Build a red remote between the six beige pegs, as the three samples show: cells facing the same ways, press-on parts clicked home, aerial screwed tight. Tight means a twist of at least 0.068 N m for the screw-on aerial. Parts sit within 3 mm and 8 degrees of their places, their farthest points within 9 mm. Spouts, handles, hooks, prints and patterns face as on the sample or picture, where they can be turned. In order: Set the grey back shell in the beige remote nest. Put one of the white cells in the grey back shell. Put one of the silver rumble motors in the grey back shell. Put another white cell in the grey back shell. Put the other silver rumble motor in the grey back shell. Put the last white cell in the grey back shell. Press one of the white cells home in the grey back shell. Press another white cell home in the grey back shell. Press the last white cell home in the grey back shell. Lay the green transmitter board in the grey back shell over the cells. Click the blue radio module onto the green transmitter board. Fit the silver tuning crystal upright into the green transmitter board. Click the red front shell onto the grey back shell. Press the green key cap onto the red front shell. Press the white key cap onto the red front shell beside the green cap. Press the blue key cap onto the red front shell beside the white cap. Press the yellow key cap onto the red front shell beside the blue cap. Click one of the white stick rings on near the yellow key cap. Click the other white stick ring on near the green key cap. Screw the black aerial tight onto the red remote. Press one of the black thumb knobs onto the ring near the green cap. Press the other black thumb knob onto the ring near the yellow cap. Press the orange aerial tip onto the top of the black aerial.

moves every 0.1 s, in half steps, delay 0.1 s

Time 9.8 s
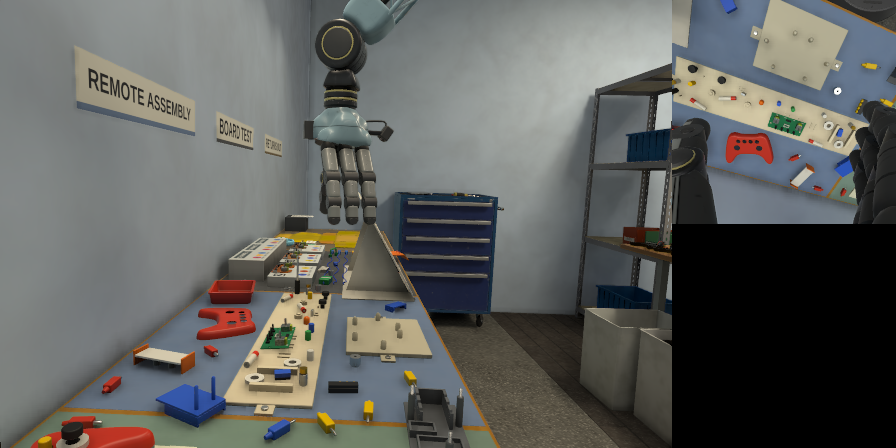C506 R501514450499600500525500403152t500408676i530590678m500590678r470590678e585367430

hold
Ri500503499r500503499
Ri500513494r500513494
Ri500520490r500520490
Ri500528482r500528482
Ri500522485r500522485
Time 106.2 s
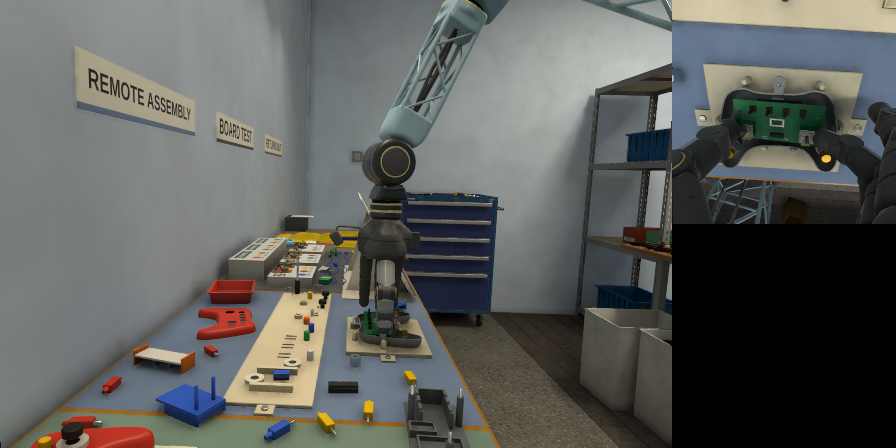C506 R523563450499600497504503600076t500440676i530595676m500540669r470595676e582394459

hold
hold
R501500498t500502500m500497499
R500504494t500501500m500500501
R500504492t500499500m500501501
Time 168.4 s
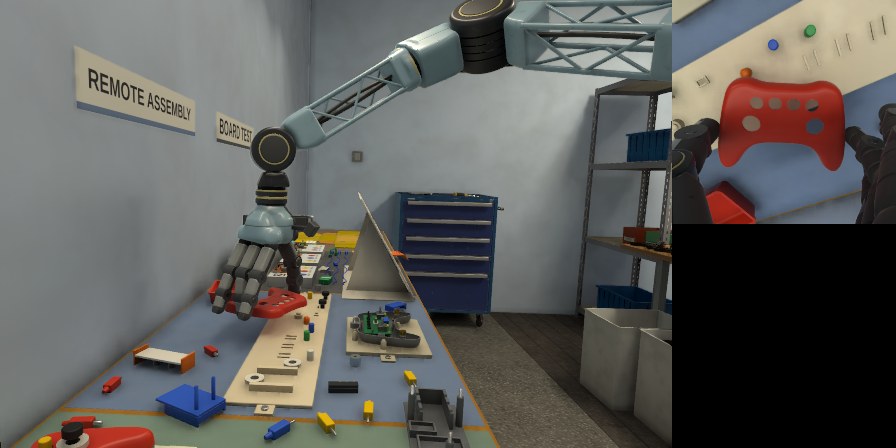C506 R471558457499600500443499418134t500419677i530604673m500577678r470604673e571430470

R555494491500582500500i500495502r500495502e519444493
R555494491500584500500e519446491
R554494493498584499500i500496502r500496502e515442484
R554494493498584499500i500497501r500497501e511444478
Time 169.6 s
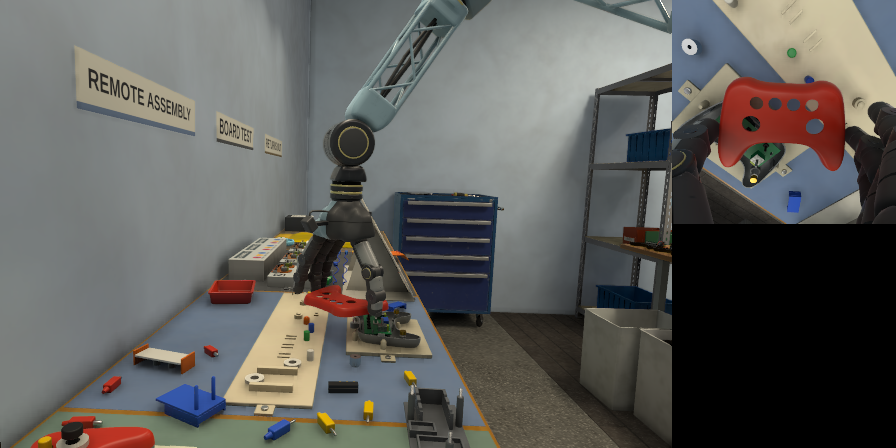C506 R508554452499600501445498584134t500419677i530595676m500577679r470595676e578390452

R577494487501584498500
R572498488500570500500
R557506492500548500500
R535510494501526498500
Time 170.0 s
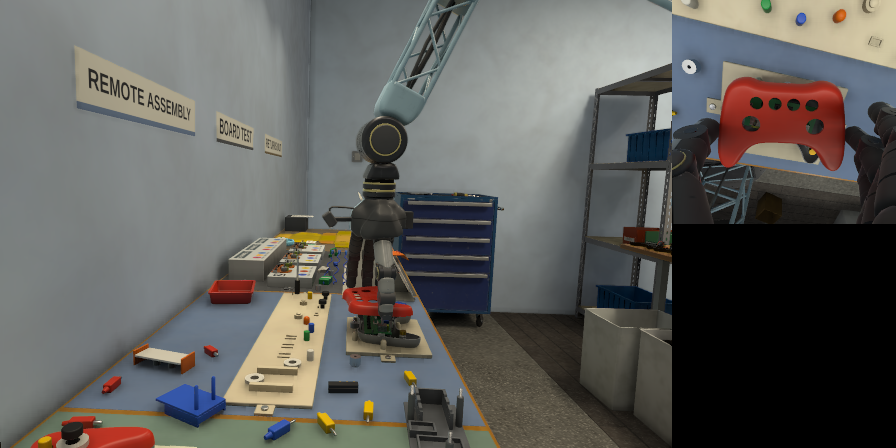C506 R522553450499600501493498600134t500419677i530595676m500577678r470595676e578383445

R516508496501510498500
hold
R500500500
hold
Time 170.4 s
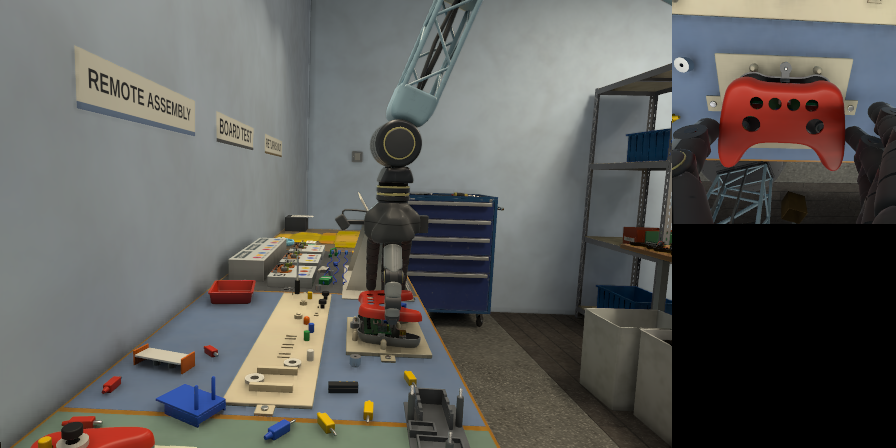C506 R526555449500600502506498600134t500419677i530595676m500577679r470595676e578382442

hold
R499506502498500499500
R498512501496500499500
R498518501
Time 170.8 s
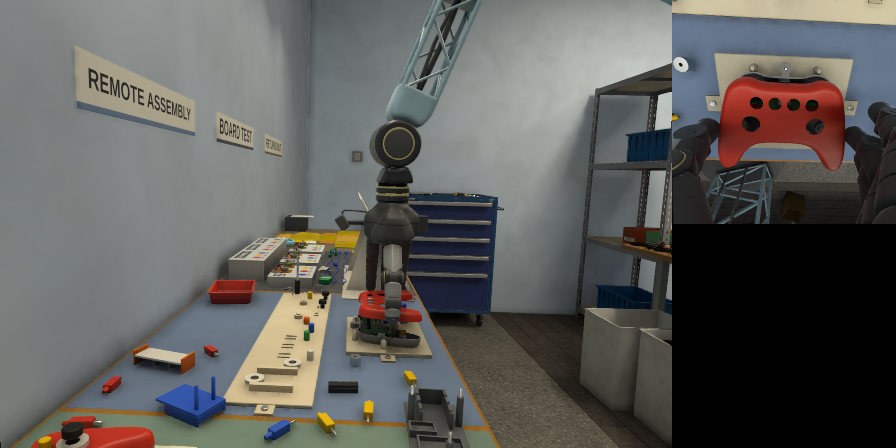C506 R526555449500600501505499600134t500419677i530595676m500577679r470595676e577382443

R498516501
R500516500
R500514500
R501512498
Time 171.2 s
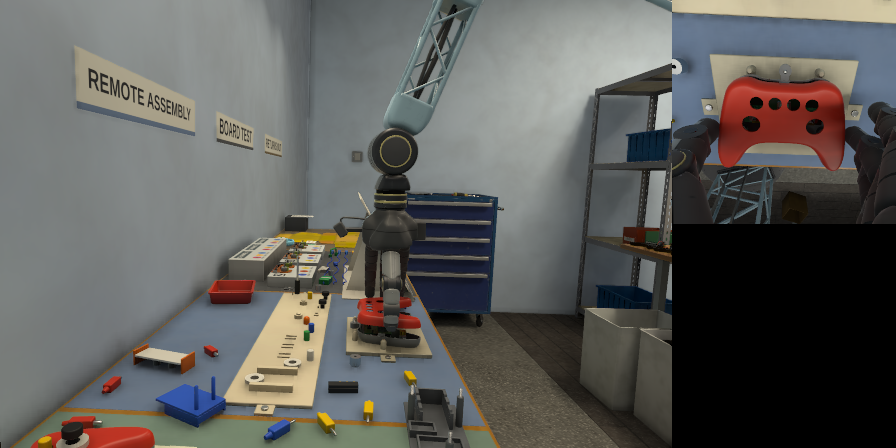C506 R526559449501600500505500600134t500419677i530595676m500577679r470595676e575386445

R501510498
R500508500
R499508502
R502506501
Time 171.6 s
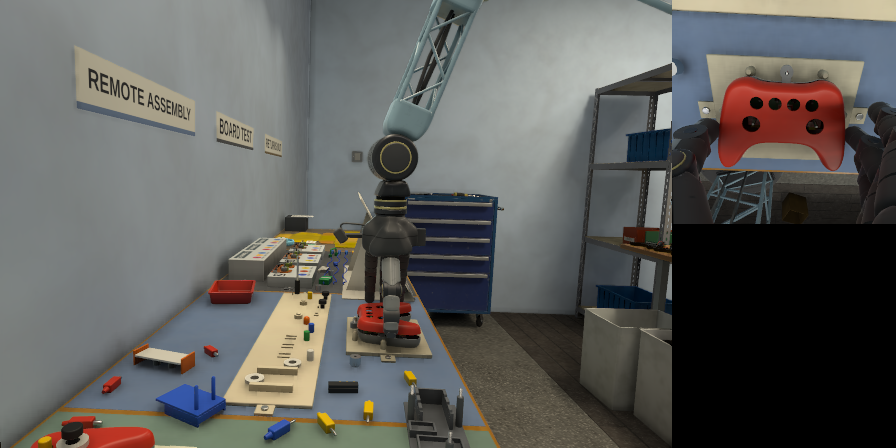C506 R526561449501600500505500600134t500419677i530595676m500577679r470595676e574387445

R502506499
hold
hold
hold
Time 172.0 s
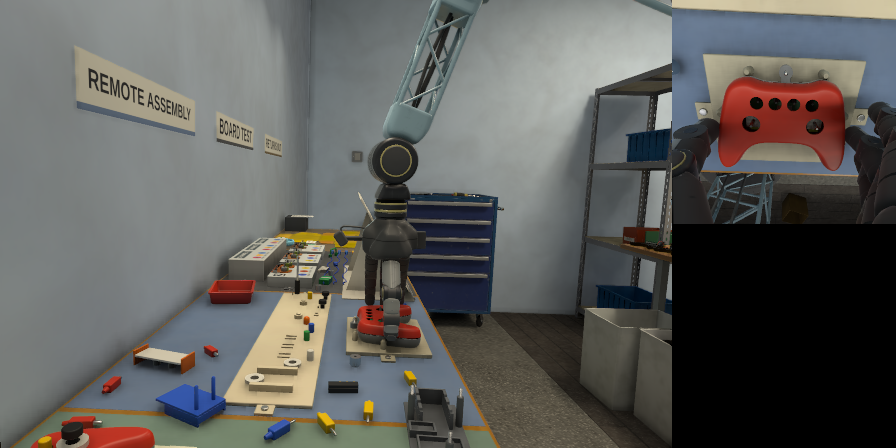C506 R526562449501600500505500600134t500419677i530595676m500577678r470595676e574388445

Rt500505501m500491502
Rt500502500m500497500
R499500502t500499500m500501500
R499498502
R500496500t500499500m500501500
R500492500t500499500e507496504
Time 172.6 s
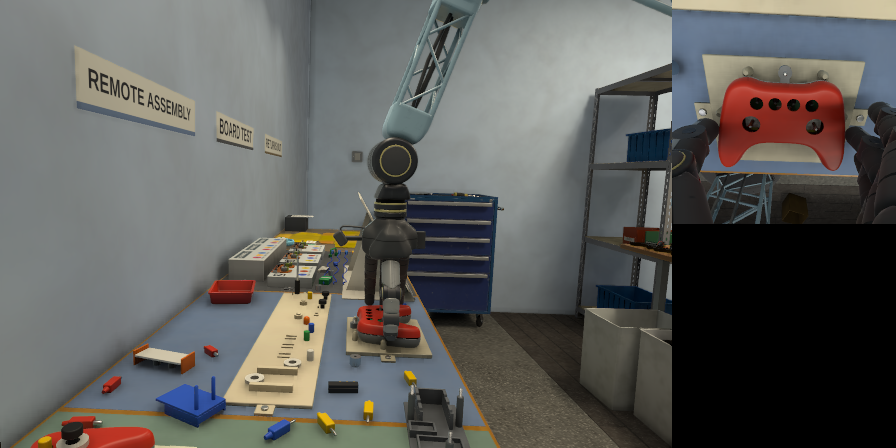C506 R526562449501600500505500600137t500417676i530595676m500578678r470595676e574388445

R500488500t500497500i500502499m500503500r500502499e509494505
R500486500t500499500i500530481m500499500r500530481e510490503
R501486498t500503500m500495500e509490498
R501486498t500508500m500490500e509492498
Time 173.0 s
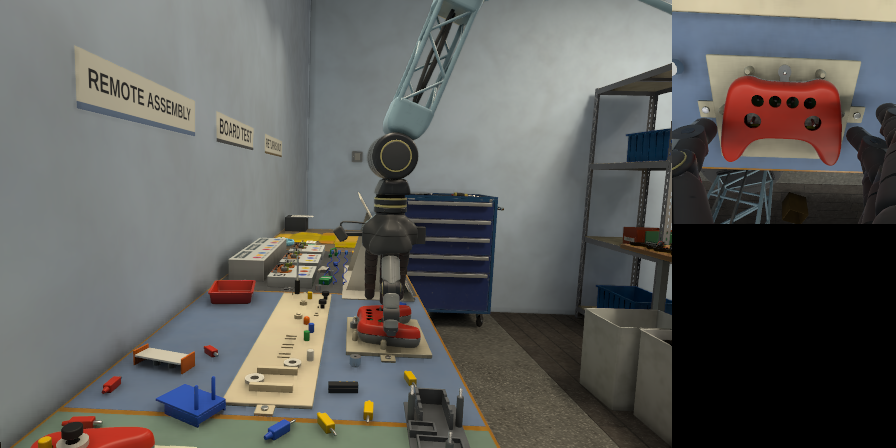C506 R526560449501600500505500600140t500415676i530610668m500579678r470610668e575387445

R500486500t500509500m500489500
R498486499502500501500t500507500m500489500
R498488499t500506499m500489500
R498488499t500507499m500488500
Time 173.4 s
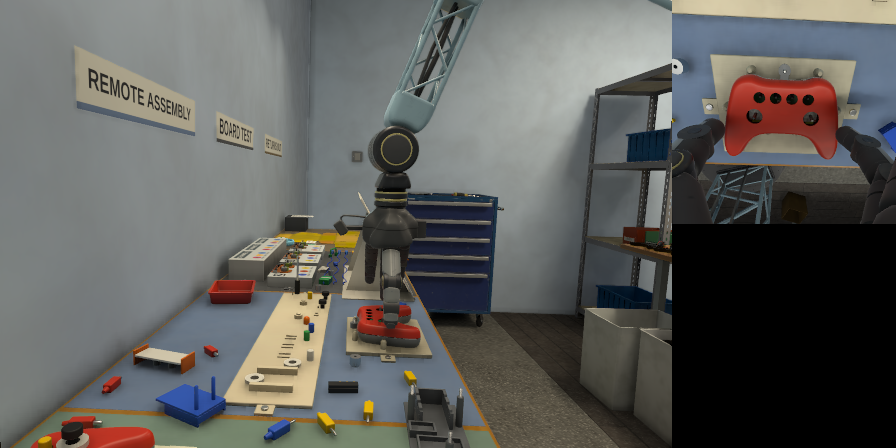C506 R525557449500600501505499600116t500425676i530624657m500564678r470624657e577384444

R498488501t500508499m500488500
R498490501t500509500m500490500
R498492499t500509500m500495500
R500494500t500510500m500497500
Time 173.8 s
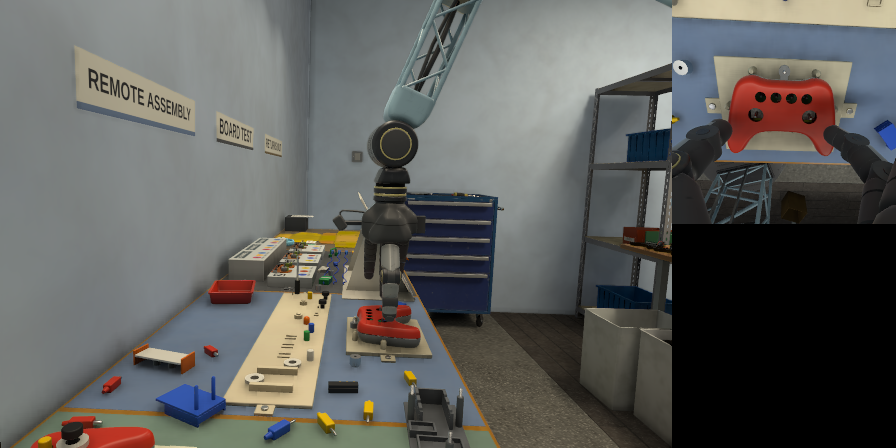C506 R525555449500600501505499600096t500433676i530624657m500553678r470624657e578383444

R500496500t500510500m500498500
Rt500510500
R498498499t500499500m500496500
Rt500501500i500497502m500491499r500497502
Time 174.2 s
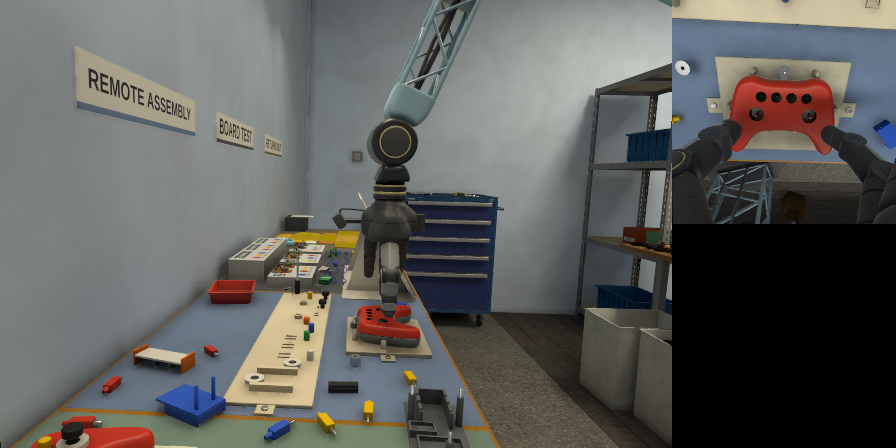C506 R525554449500600501505499600084t500443676i530624657m500551678r470624657e578382443

R499500502i500500499m500501500r500500499
R499502502t500504500i500501499m500503500r500501499
R498504501t500505500
R498504499t500501500m500499500
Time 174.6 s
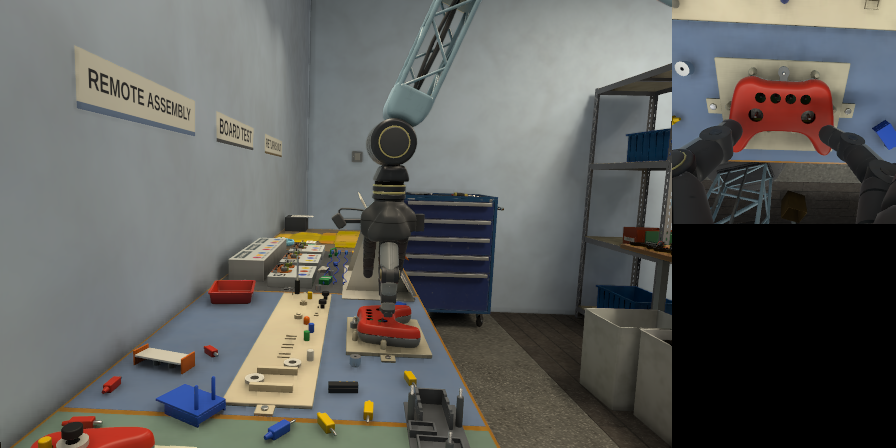C506 R525554450500600501505499600082t500443676i530624657m500550678r470624657e578383444

R498506499t500502500i500496503m500493500r500496503
R500506500t500502500i500499500m500501500r500499500
R500508500i500501500r500501500
R498508499m500504500
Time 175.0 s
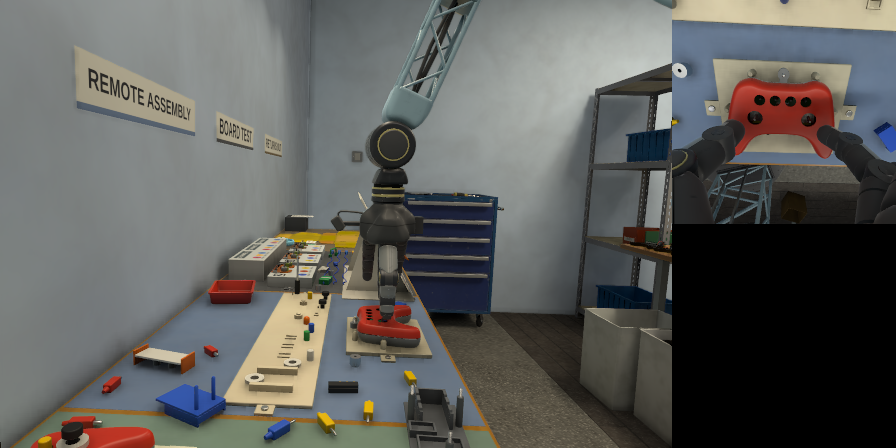C506 R524556450500600501505499600078t500446676i530622658m500547678r470622658e577384444

R498506499
R500506500
R500506500
R500508500
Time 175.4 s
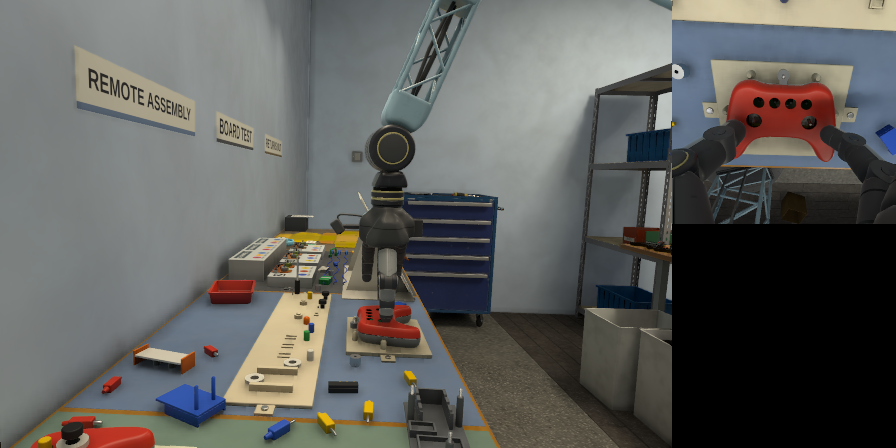C506 R524557450500600501505499600080t500447676i530625657m500550678r470625657e576385444

R500508500
R500506500
R500506500
R500506500
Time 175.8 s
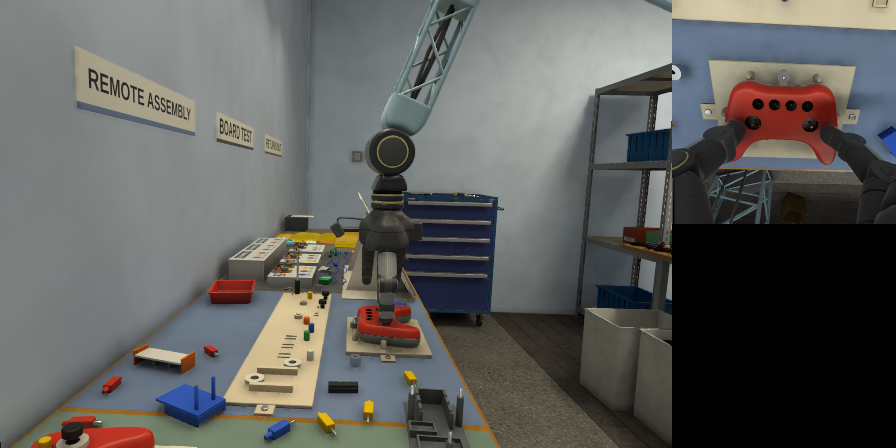C506 R524558450500600501505499600080t500447676i530625657m500550678r470625657e575386444

R500508500
R500512500
R500514500
R500516500t500501500
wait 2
R502518501m500501501
R502520501
R502522501m500501502
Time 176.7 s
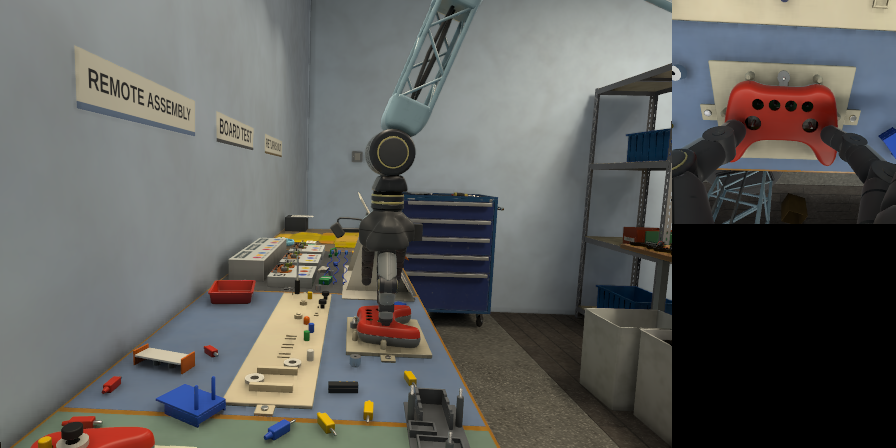C506 R524559450500600501505499600080t500447675i530625657m500550677r470625657e575386444

R500522500
R500522500t500502501
hold
Rm500501502
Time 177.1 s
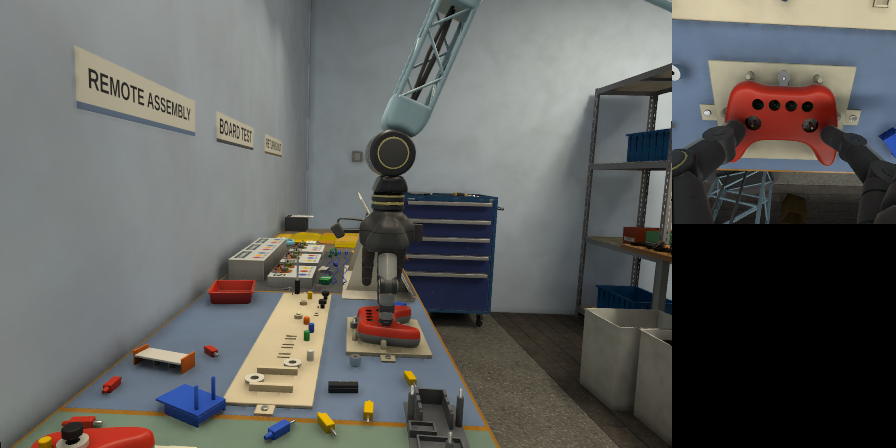C506 R524559450500600501505499600080t500447676i530625657m500550678r470625657e575386444

hold
R500522500t500502501
R500514500
R500508500m500501502
R500502500t500502501
R500496500e505498504
R501488502
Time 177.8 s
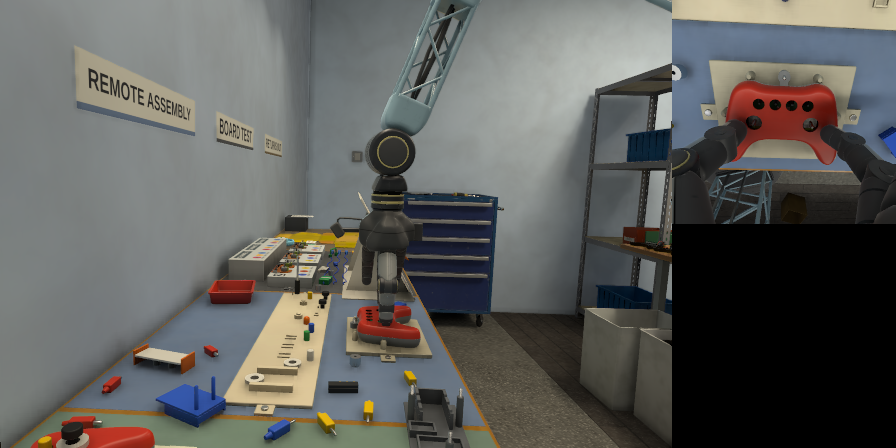C506 R524558449500600501505499600079t500448677i530625657m500551679r470625657e575386444

R499480502t500502500m500499500
R492478498t500504497m500495498
R485480494500498500500t500508492m500491493
R479488494t500510487m500489488
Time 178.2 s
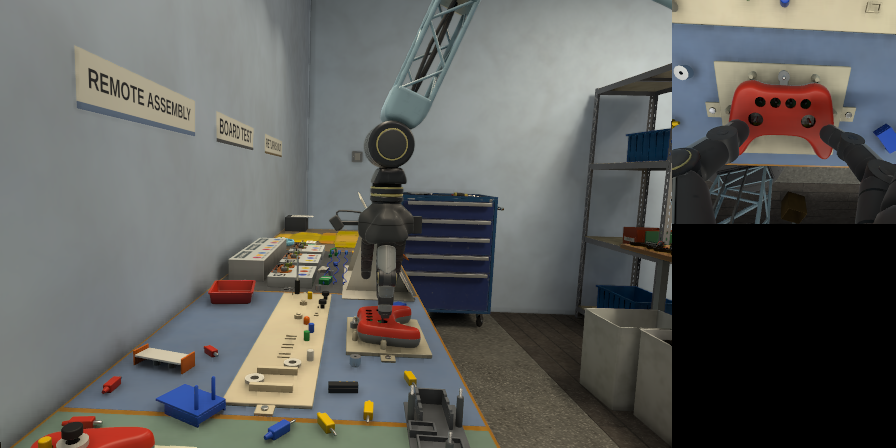C506 R523554449500600501505499600070t500453674i530625657m500546677r470625657e577383443

R476496495500498500500t500511484m500489485
R477502493500498500500t500511488m500490487
R475502493502496501500m500490492
R473502492502496501500m500490497
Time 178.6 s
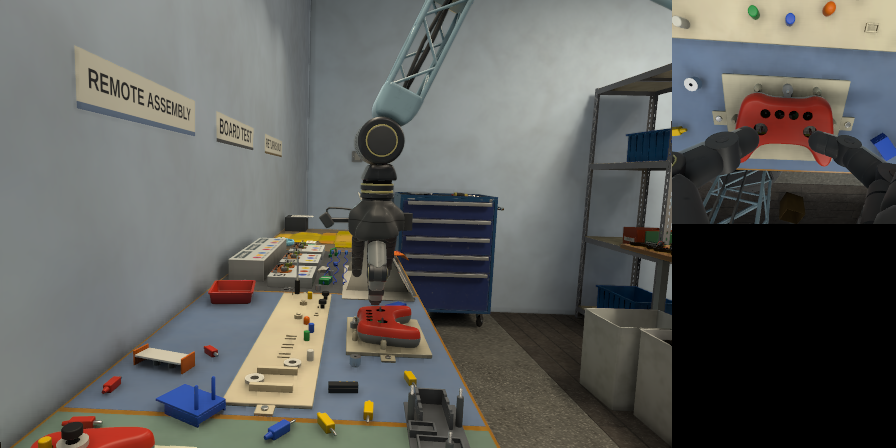C506 R519554448500600501504499600045t500465660i530625657m500533662r470625657e576384443

R469504493502494501500t500502499m500491499
R467506492500494500500t500502500m500490499e485516502
R467506490502494501500t500504502m500495500e485516502
R467506492502494501500t500507501m500495500e484516499
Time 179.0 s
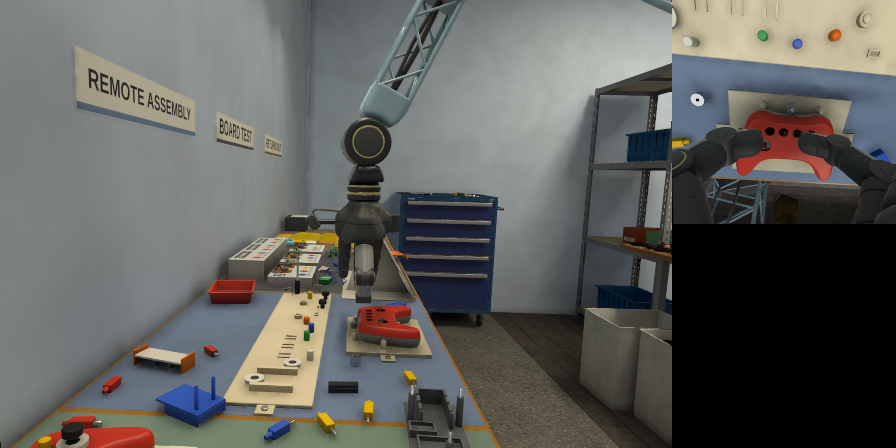C506 R511555446500600502499498600029t500469657i530625657m500522660r470625657e572387442

R465506490502492501500t500510500m500496500
R463506491502492501500t500500499m500498499
R464506489502492501500t500501499i500496504m500495498r500496504
R463506491502492501500t500501500i500500501m500499500r500500501
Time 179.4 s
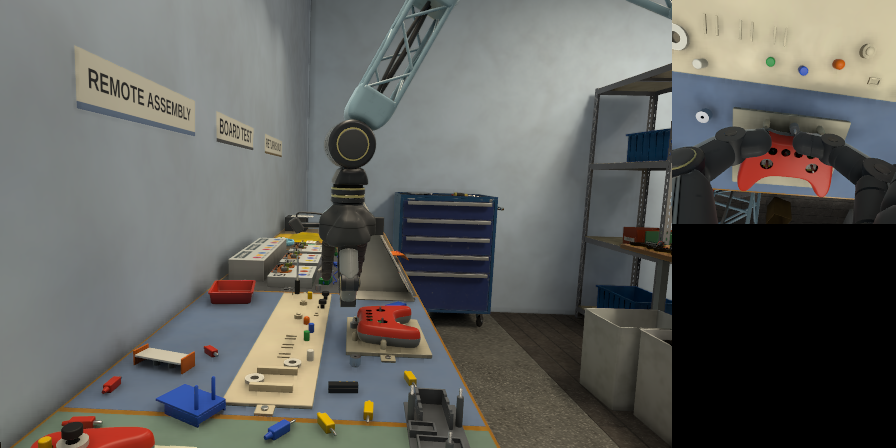C506 R505556445500600503494497600020t500475658i530625657m500519660r470625657e569389441

R465506490502492501500t500504501
R465506490502494501500t500505500i500501499r500501499
R467506490502494501500t500501500m500498500
R469506493500494500500t500502498i500499501m500495498r500499501
